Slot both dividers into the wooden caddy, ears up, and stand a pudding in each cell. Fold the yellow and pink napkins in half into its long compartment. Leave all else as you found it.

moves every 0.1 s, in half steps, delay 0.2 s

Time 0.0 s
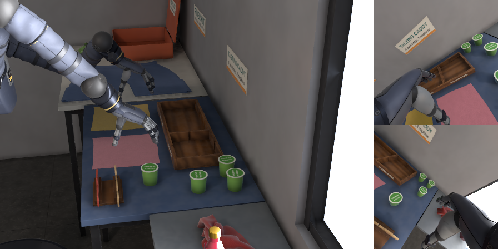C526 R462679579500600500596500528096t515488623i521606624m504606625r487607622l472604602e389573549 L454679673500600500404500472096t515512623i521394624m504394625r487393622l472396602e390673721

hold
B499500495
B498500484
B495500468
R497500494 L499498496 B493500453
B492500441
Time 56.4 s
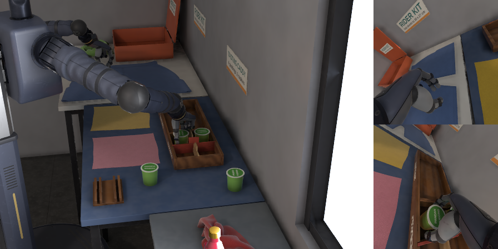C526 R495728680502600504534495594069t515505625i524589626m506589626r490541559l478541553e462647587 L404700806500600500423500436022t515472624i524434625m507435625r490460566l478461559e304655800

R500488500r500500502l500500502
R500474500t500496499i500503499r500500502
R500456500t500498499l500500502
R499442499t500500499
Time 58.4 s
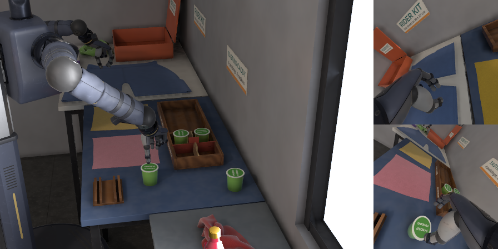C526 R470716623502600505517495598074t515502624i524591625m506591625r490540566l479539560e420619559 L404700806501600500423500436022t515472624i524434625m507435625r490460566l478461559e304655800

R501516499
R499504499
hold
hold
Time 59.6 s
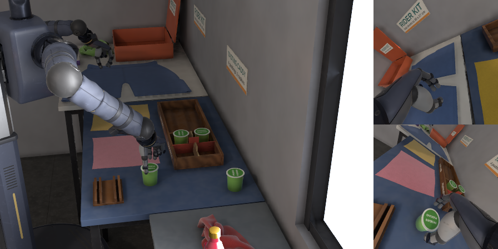C526 R469724620501600504517495598074t515502624i524591625m506591625r490540566l479539560e421623559 L404700806501600500423500436022t515472624i524434625m507435625r490460566l478461559e304655800

R500518500
hold
hold
hold
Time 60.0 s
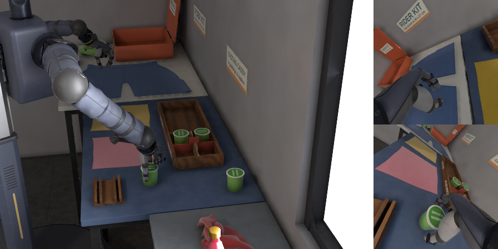C526 R469730620501600505517495598074t515502624i524591625m506591625r490540566l479539560e424627559 L404700806500600500423500436022t515472624i524434625m507435625r490460566l478461559e304655800

Rt500506500i500494500m500495499
Rm500495499
Rt500506500i500494500m500495500
Rt500506500i500494500m500495500
Rt500505500i500494500m500495500
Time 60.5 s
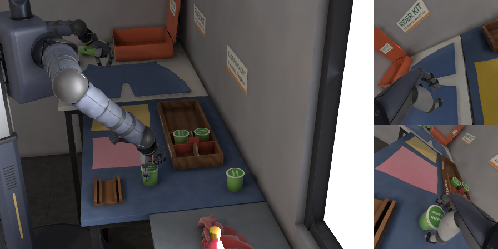C526 R469730620501600505517495598066t515506624i524586625m506587625r490540566l479539560e424627559 L404700806500600500423500436022t515472624i524434625m507435625r490460566l478461559e304655800

Rt500505500i500494500m500495500
Rt500505500i500495500m500495500
Ri500495500m500496500
Rt500499500i500501500m500496500
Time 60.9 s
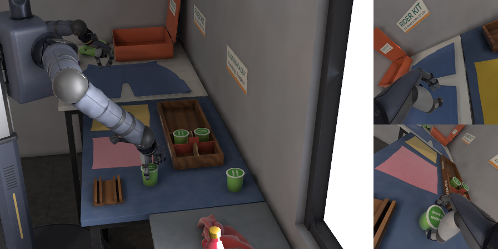C526 R469730620501600505517495598053t515512624i524579625m506581625r490540566l479539560e424627559 L404700806500600500423500436022t515472624i524434625m507435625r490460566l478461559e304655800

Rt499500500i499500500m500501500
R499500499t500506500i499497500m500499500l500500499
Rt500512499i499494499m500496499r500500497l500500498
Rt501515498i499492499m500493499l501500497
Rr500500497
Rt501514498i500491499m500492498r500500497l501501497
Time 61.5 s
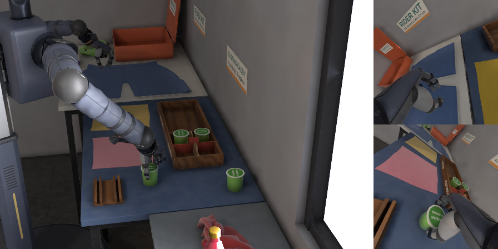C526 R469730620501600505517495598050t515514624i524579625m506579625r490540566l479539559e424627559 L404700806500600500423500436022t515472624i524434625m507435625r490460566l478461559e304655800

R500500500r500500497
R500494500r500500497l500500498 L500500500
R500484500m500493499r500500497l500500498
R500470500
